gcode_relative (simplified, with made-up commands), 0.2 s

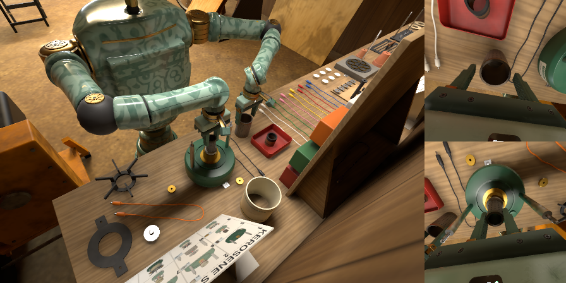R 423 50 168, 0 1 -100, 0 -100 -1, 32. L 366 283 103, 1 0 -100, 0 -100 0, 82. Base. Camera 782 -257 746, -47 41 -78, 60 80 6

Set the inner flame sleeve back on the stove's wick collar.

T1 G91 G1 X-0.5 Y-0.2 Z-2.2 A-0.2 B0.1 C-0.3 S22.5
